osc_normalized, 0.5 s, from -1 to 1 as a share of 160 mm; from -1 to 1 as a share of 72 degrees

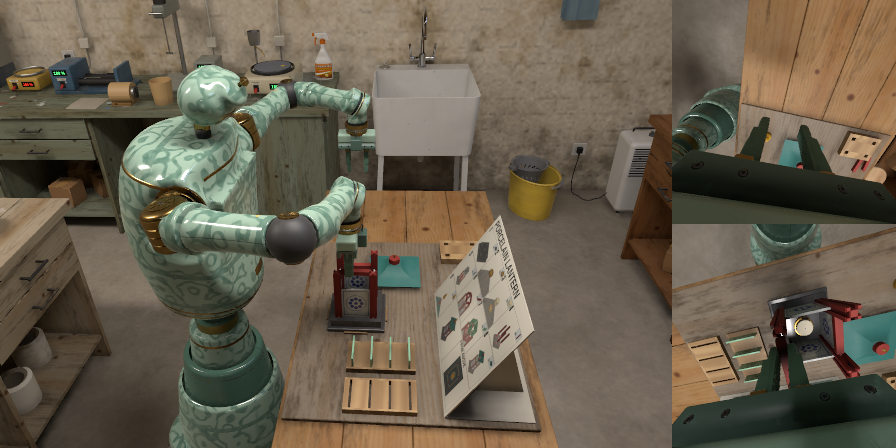R 410 -71 1015, 0 0 -100, -6 100 0, 12. L 375 388 1067, 0 0 -100, 100 7 0, 40. Base. Camera 581 -1159 1839, -15 83 -53, 99 15 -4

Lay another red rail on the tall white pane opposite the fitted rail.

[-0.002, -0.004, -0.251, 0.000, 0.000, 0.000, 1.00, 0.000, 0.000, 0.000, 0.000, 0.000, 0.000, 0.27, 0.000, 0.000, 0.000]
